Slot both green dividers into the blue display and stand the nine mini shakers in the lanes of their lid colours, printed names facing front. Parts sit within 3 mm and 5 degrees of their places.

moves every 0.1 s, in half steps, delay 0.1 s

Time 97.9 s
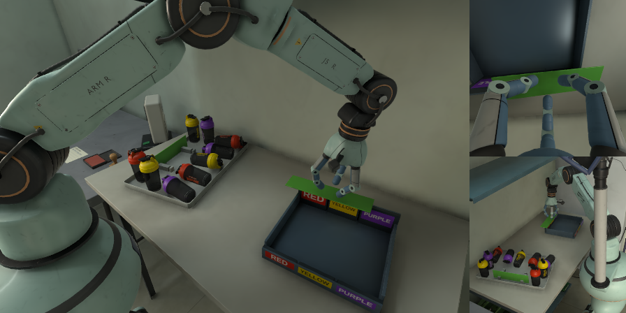C531 R556601379486598510469486594035t500475646i522513646m478513646e488503358

R494502484514580536500t500503499i495497498m505497498
R494502484512578540500t500501500i499500500m501499500
R494502484512580543500i499500500
R494502484512578543500m498501501
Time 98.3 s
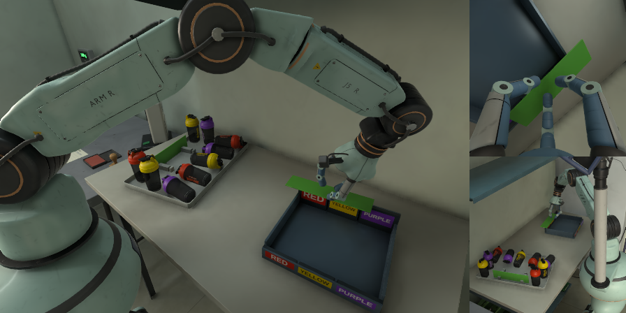C531 R555601376472590533533477591028t500477646i519511646m482510646e493510349

R494502484512576543500m499501500
R492500485512576546500
R492502485513576550500
R491502484514574552500
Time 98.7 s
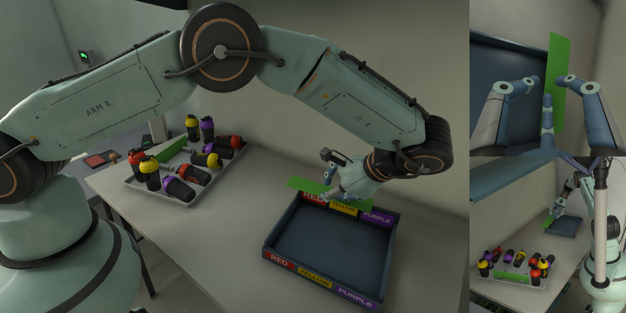C531 R553601374471576558583491554030t500477647i520511646m480511647e495513340

R491502484514572552500
R489500485516570553500
R488502487517570555500
R489502485520568555500
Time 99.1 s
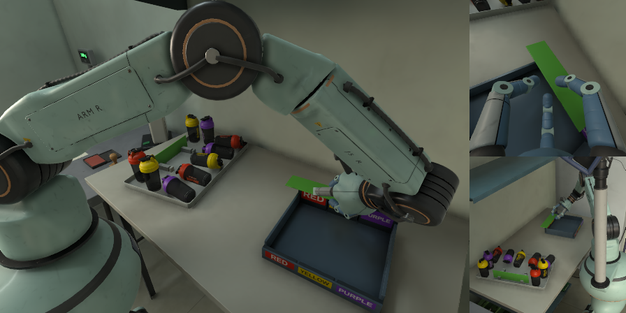C531 R552601371481558579597525504030t500477647i520511646m480512647e495512332

R489502485523566555500
R488502487525566555500
R488502487528566555500
R486502488531564555500
